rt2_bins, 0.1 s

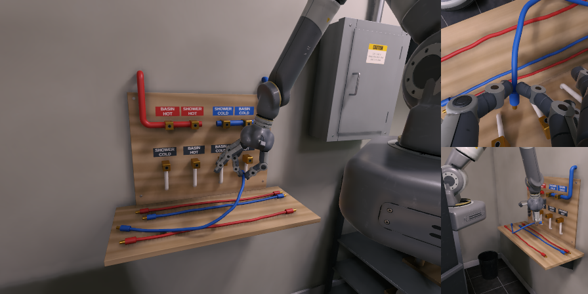R 519 -160 158, 26 10 -96, 76 59 27, 4, tips 0 -15 175, 30 94 176, 0 12 177, -30 94 176. Camera 111 442 435, 63 -73 -25, -75 -66 3

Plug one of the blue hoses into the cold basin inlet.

0 133 132 132 130 127 140 255 128 128 128 128 128 128 128 128 128 128 128 128
